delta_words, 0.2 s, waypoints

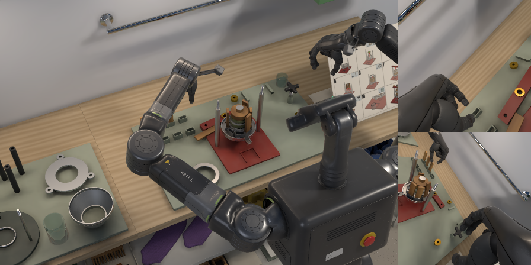R 382 1150 1311, 0 100 0, -82 0 58, 43, tips 15 18 124, 23 76 125, 6 76 125, -9 40 66, -21 39 59. L -37 1272 1314, 5 100 -2, 14 -2 -99, 8, tips 15 -30 124, 15 -63 126, 7 -43 74, -10 -40 66, -22 -39 59. Base. Camera 1434, -1 74 67, 100 1 0

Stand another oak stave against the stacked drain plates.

R right 0 tipaway 0 close 1t500500500i500500500m500499500r500500499l499500500 L left 57 down 27 away 8 ccw 13 tipleft 3 open 1t500500500i500499500m500500500r500500500l500500500 B500501500
